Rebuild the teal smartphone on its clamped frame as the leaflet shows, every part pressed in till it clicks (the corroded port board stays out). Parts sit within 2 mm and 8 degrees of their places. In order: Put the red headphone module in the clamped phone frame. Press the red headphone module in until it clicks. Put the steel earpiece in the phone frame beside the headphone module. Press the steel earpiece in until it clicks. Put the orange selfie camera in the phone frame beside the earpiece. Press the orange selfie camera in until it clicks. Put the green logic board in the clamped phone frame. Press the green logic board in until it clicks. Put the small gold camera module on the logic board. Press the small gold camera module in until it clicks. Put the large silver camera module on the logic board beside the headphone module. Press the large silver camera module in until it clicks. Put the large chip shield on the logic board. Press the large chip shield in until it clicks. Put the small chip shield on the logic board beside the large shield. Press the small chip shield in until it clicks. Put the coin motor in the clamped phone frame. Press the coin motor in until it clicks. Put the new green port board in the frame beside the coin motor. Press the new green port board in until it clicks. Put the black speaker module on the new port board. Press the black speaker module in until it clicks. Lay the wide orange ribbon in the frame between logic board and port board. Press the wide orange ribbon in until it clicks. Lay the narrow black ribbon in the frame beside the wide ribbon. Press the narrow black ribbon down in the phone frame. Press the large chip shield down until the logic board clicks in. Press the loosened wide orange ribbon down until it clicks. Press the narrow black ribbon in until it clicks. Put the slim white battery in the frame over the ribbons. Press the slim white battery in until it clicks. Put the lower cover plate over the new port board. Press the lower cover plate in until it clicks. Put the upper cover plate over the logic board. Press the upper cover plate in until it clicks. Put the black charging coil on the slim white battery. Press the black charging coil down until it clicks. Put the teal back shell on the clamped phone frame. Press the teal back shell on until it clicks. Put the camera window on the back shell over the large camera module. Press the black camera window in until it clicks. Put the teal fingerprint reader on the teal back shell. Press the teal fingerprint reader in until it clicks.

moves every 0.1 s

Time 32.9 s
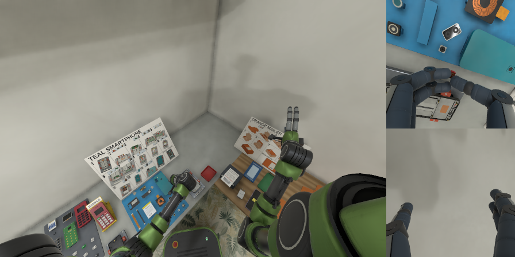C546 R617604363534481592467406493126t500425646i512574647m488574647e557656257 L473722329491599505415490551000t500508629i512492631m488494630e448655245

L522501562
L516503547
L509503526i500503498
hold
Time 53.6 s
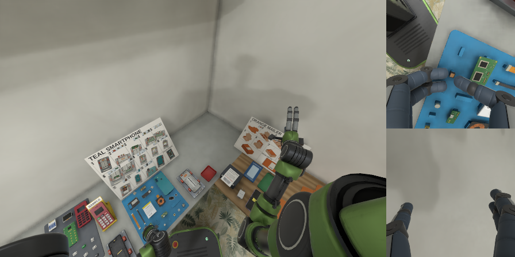C546 R617604364534480592466406493126t500425646i512574647m488574647e557656257 L446732264491599505413490549008t500513630i512488631m488488631e403642206

Li500506500m500505500
Lt500495500m500505500
Lt500495500i500505500m500505500
Lt500498499i500502499m500501500
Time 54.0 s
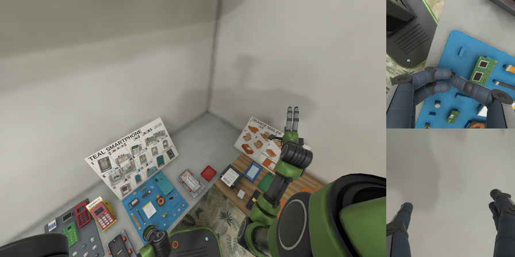C546 R617604364534480592466406493126t500425646i512574647m488574647e557656257 L446732264491599505413490549000t500508631i512493632m488494631e403642206

L500498499t500498498m500501499
L500496499i500503498
L500493500
L500490500i500503498
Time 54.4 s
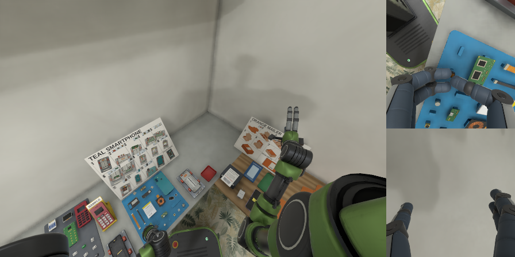C546 R617604364534480592466406493126t500425646i512574647m488574647e557656257 L446730264491599505413490549000t500508629i512493632m488494630e402642205

L500488500
L500487499
L500490499
hold
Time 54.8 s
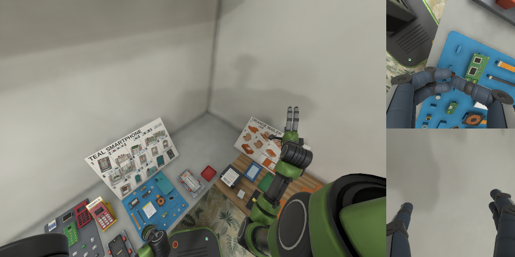C546 R617604364534480592466406493126t500425646i512574647m488574647e557656257 L445726264491599505413490549000t500508629i512493631m488494630e401641205

hold
hold
L505491511
L510483523
L519483541
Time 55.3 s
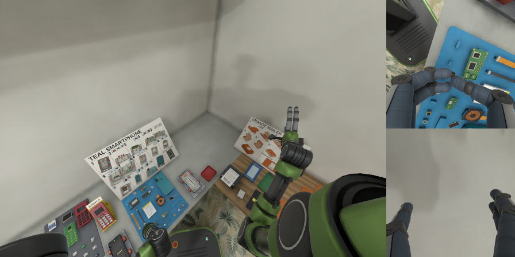C546 R617604364534480592466406493126t500425646i512574647m488574647e557656257 L447724267491600505413490549000t500508629i512493631m488494630e405642204

L524490554
L528496564
L528499567
L528499567
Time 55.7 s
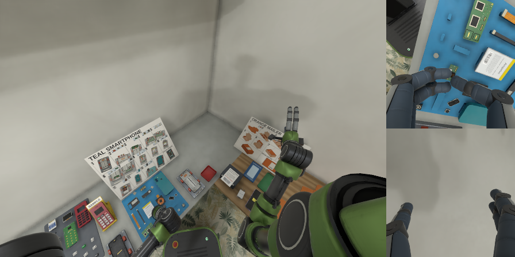C546 R617604364534480592467406493126t500425646i512574647m488574647e557656257 L456722287491600505413490549000t500508629i512493631m488494630e422651210

L529499566501501501500
L529499566
L529499566
L529499566
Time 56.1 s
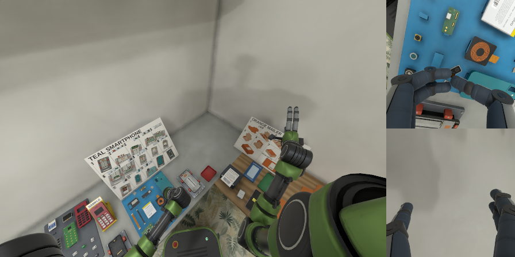C546 R617604364534481592467406493126t500425646i512574647m488574647e557656257 L466722310490599505414489550000t500508629i512493631m488494630e437656228

L529499566
L529499566
L529499566
L528498566
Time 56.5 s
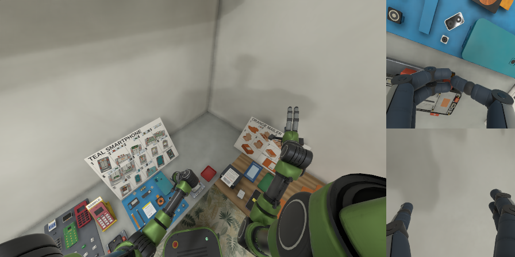C546 R617604363534481592467406493126t500425646i512574647m488574647e557656257 L476722332490599505414489550000t500508629i512493631m488494630e451655248

L528499564500501499500
L523501553
L517504540
L509503522
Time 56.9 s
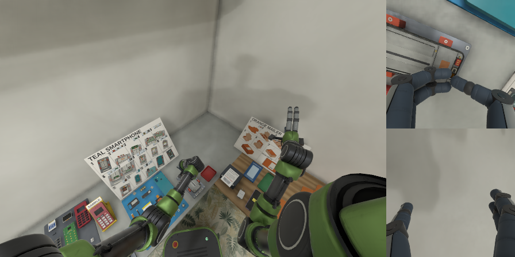C547 R617605363535481592467406493126t500425646i512574647m488574647e556656256 L484723351491599504414490550000t500508629i512493631m488494630e462648268

L504501510
hold
L500499499501500500500
hold
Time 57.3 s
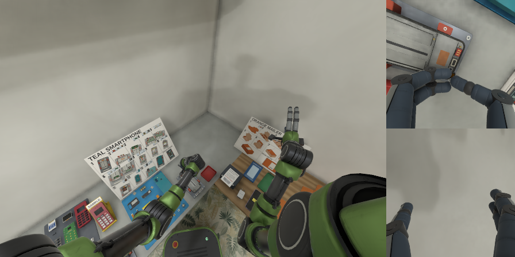C546 R617604363534480592467406493126t500425646i512574647m488574647e557656256 L486723354491599505414490550000t500508629i512493631m488494630e463646271

hold
L499504499
L499508499
L499509499
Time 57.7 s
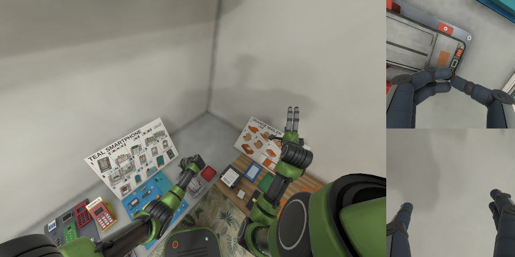C547 R617604363534480592467406493126t500425646i512574647m488574647e557656256 L486724354491599505414489550000t500508629i512493631m488494630e464646271

L499507499
L499504499
L499502499
L499501499
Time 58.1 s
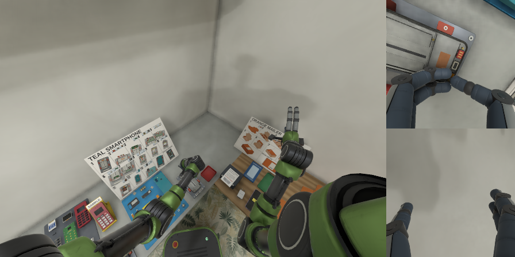C547 R617604363534480592467406493126t500425646i512574647m488574647e557656256 L486726354491599505414489550000t500508629i512493631m488494630e464646271

Lt500499500
Li500501499
Lt500501500i500499500m500499500
Lt500502500i500497500m500497500
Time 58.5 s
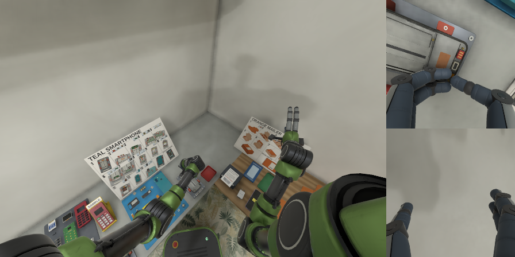C547 R617604363534480592467406493126t500425646i512574647m488574647e557656256 L486727354491599505414489550000t500509630i512493631m488494630e464646272

Lt500504500i500496500m500496500
Lt500503500
Lm500497501
hold
L500498499t500502500i500498500m500497501
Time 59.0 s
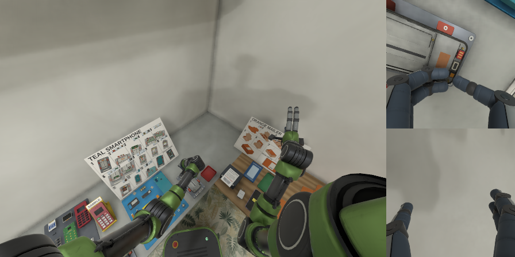C547 R617604363534480592467406493126t500425646i512574647m488574647e557656256 L486727354491599505414489550006t500512630i512489631m488490630e464646272

L500495499i500499499
L499491499
L499492499
hold
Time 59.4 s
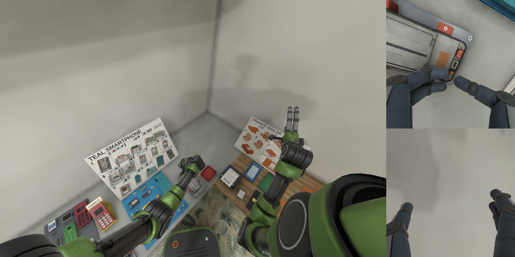C547 R617604363534480592467406493126t500425646i512574647m488574647e557656256 L486725354491599505414489550009t500514630i512488630m488488631e464646271

hold
hold
L501500495493500487500
L503501492487500477500
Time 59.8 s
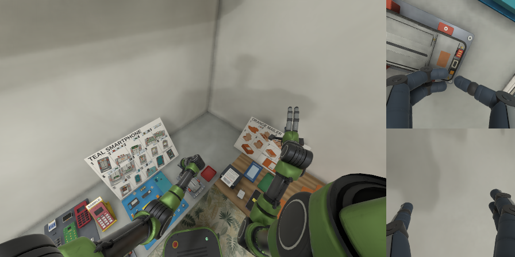C547 R617604363534480592467406493126t500425646i512574647m488574647e556656256 L486724354494600503414493550009t500514630i512488630m488487631e463646271

L502502492488500477500
L501504495
L500507497
L500507499
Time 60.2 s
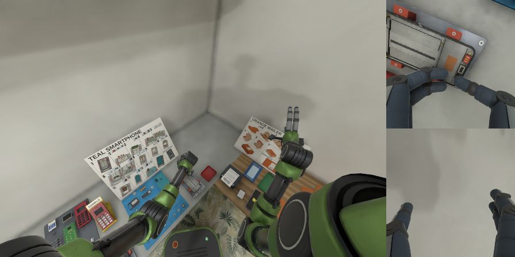C547 R617604363534480592466406493126t500425646i512574647m488574647e557656256 L487726352513599493415515550009t500513629i512488630m488487631e459647271

L500508499
L500508499
hold
Lt500503503
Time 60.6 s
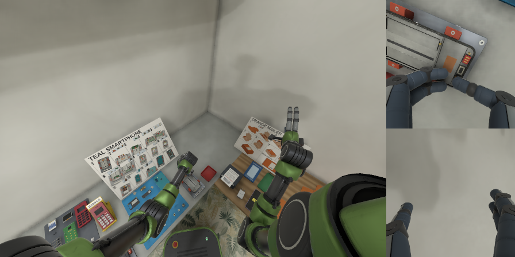C546 R617604363534480592467406493126t500425646i512574647m488574647e557656257 L487727353513599493415515550006t500511627i512488630m488487631e459647272

Lt500504504
Lt500505505
Lt500506506
hold
L501499498t500507506
L501488498t500507506
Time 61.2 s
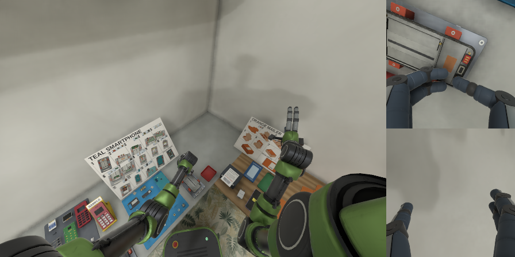C546 R617604363534480592466406493126t500425646i512574647m488574647e557656257 L487726353514599493415515550007t500512629i512488630m488487631e459647272

L497483492t500517505i500491500m500492499
L490484483500501501500t500521502i500488500m500488499
L480490469500502502500t500510498m500489500
L471496454501503503500t500500497
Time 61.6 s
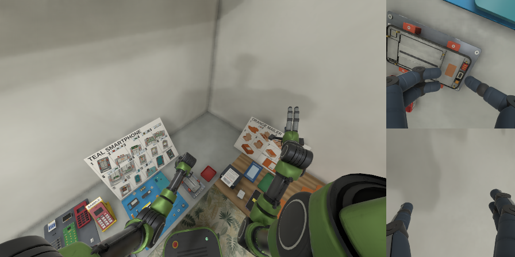C547 R617604363534481592467406493126t500425646i512574647m488574647e556656256 L483722345512599493415514551036t500530632i512477630m488477630e456650265

L465499444502503503500
L462500439502504503500m500499500
L461500438502504503500
L461500438502504503500
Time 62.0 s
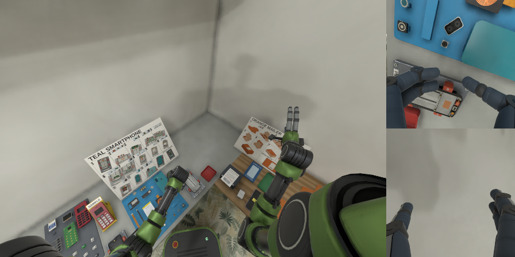C546 R617604363534480592466406492126t500425646i512574647m488574647e557656257 L471722326508600495417510555033t500526630i512476630m488475631e446656244

L461500438502503503500
L461500437502503503500
L461500437502503504500
L461501437502503504500
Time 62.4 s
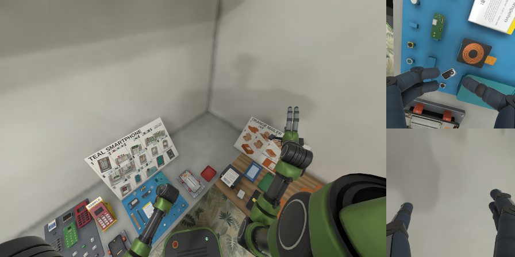C546 R617604363534480592466406492126t500425646i512574647m488574647e557656257 L457722305504600497419505558033t500526630i512476630m488475631e436655220

L461501438502504503500
L461500438502504503500
L462500438502504503500
L462500438502503503500
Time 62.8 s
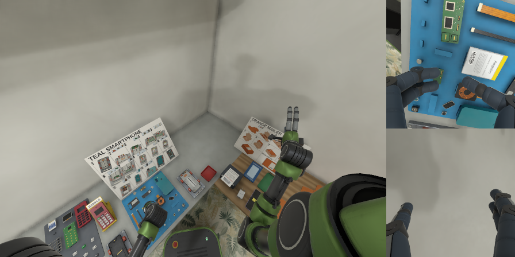C546 R617604364534480592466406492126t500425646i512574647m488574647e557656257 L444722284501600500422501562033t500526630i512476630m488475631e428647198

L465505444502503503500
L472513455502502503500
L482516469
L491512484501501501500
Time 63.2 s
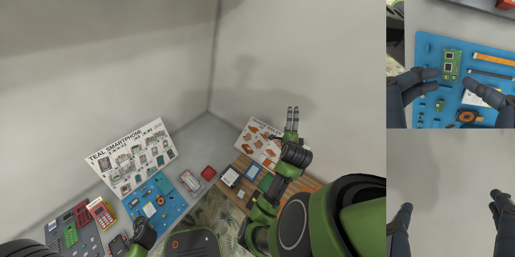C546 R617604364534480592466406492126t500425646i512574647m488574647e557656257 L435726270498600502423497564033t500526630i512476630m488475631e426638182

L496506493
hold
hold
hold
L500507500
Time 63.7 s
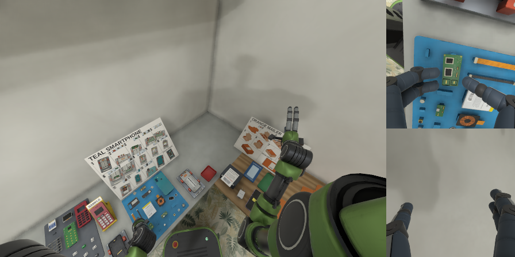C546 R617604364534480592466406493126t500425646i512574647m488574647e557656257 L434727269498600502423497564033t500526630i512476630m488475631e427637181

L500514501
L500516501
L499514500
L499510499
